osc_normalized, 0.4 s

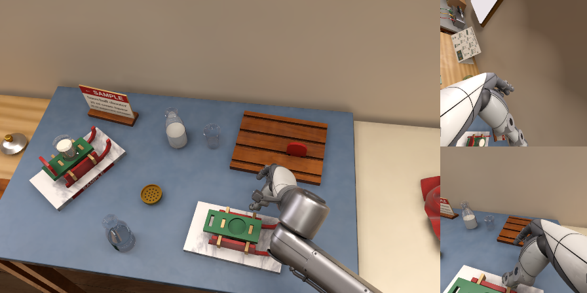R 466 -377 120, 19 47 -86, 92 -40 -2, 45, tips 12 9 134, 16 93 136, 7 47 80, -11 43 71. L 551 348 654, 58 -80 -17, -72 -60 35, 104, tips 9 10 133, 25 -112 135, 6 -113 135, -11 -113 131. Camera 28 -282 996, 55 -2 -83, -11 -99 -5

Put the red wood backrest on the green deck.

[-0.001, 0.002, 0.001, 0.000, 0.000, 0.000, 0.03, -0.002, -0.032, 0.007, 0.013, 0.038, 0.006, -0.006, 0.007, 0.083, 0.000, 0.000, 0.000, 0.000, 0.000, 0.000, 0.000, 0.000, 0.000, -1.00, 0.000, 0.000, 0.000, 0.000, 0.000, 0.000, 0.000, 0.000, 0.000, 0.000, 0.000, 0.000]
